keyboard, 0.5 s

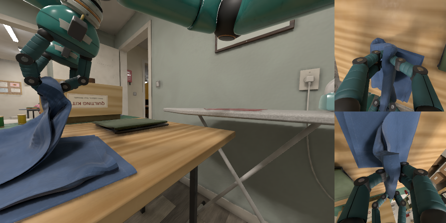R -230 -32 224, -45 89 1, -59 -28 -76, 0, tips 0 -5 143, 12 9 146, -12 7 145. L -322 -34 309, -30 95 -12, 62 28 73, 0, tips 0 6 142, 12 -9 145, -12 -10 145. Base. Camera 109, 0 6 100, 100 0 0

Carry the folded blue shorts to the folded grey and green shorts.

R> d36 f51 w37 k9 q5 j8 L> d35 f51 w38 k9 q2 j9
